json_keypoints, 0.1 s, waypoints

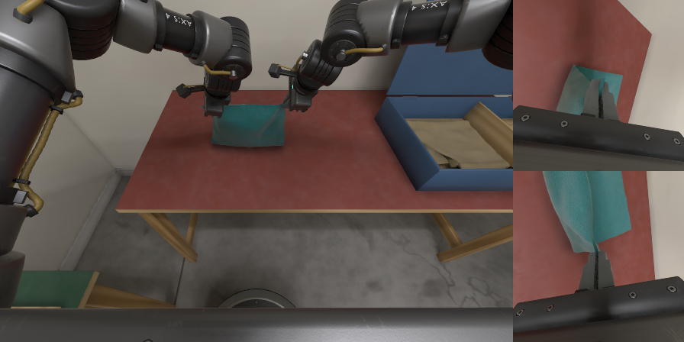R 682 -98 212, 54 21 -82, 83 -1 55, 2. L 682 153 195, 51 37 -78, 84 1 55, 3. Base. Head 0 52. Camera 126 0 577, 62 0 -79, 0 -100 0
{"right": {"points": [617.1, -122.9, 310.1, 672.6, -98.1, 206.1, 691.4, -98.2, 218.5]}, "left": {"points": [621.0, 108.4, 288.2, 691.3, 153.2, 201.1, 672.2, 153.1, 188.6]}, "base": [0.0, 0.0, 0.000], "head": [-0.002, 0.907]}

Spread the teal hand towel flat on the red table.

{"right": {"points": [582.7, -122.9, 283.6, 632.2, -98.1, 176.6, 651.7, -98.1, 188.0]}, "left": {"points": [585.2, 108.4, 260.8, 650.5, 153.2, 170.0, 633.0, 153.2, 159.7]}, "base": [0.6, 0.0, 0.000], "head": [0.002, 0.907]}
